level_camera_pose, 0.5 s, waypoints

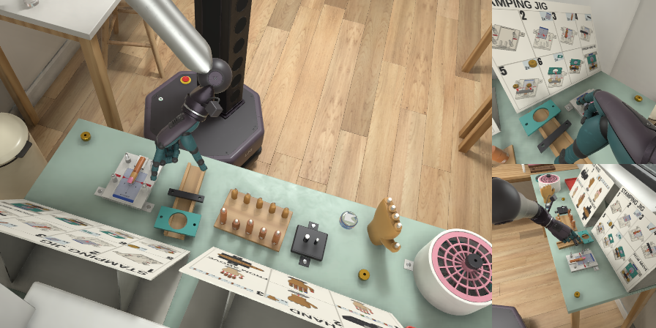R -95 861 517, 14 86 -50, -96 0 -27, 72, tips 15 -12 123, 15 106 123, 6 44 74, -10 40 66, -22 39 60. Base. Camera 942, 6 84 53, 100 -7 0
R476715379514586450404500473072t500500500i500500500m500500500r500500500l500500500 B500500500

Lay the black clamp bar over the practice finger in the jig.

R481718378489578438401499516072l500500499
